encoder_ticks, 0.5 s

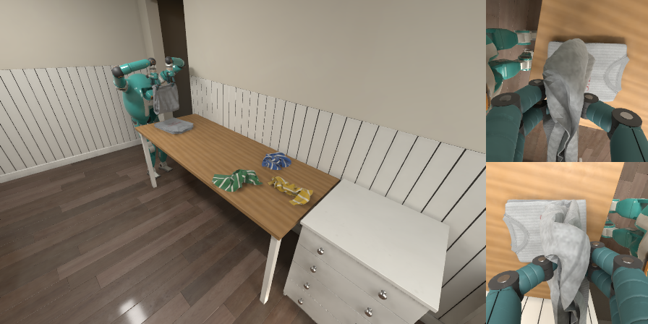R joints 118 56 -71 98 120 -102 -109, 389 -102 1203, 0 0 -100, -100 -2 0, 5, tips 0 -12 144, 12 11 145, -12 11 145. L joints 124 56 -78 98 -57 97 72, 386 89 1205, 0 -2 -100, 100 2 0, 3, tips 0 8 143, 12 -12 146, -12 -11 146. Torso joints 486. Base. Camera 2197 -1381 1666, -44 73 -52, 84 54 5
3396,2689,1238,3162,3411,883,803,5,0,-12,144,12,11,145,-12,11,145,3458,2690,1159,3161,1405,3155,2863,3,0,8,143,12,-12,146,-12,-11,146,486,0,0,2048

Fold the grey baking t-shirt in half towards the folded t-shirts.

3406,2670,1240,3103,3404,856,773,0,0,5,135,12,-2,140,-12,-2,140,3466,2672,1160,3099,1401,3184,2829,0,0,-7,135,12,3,140,-12,2,140,486,0,0,2048
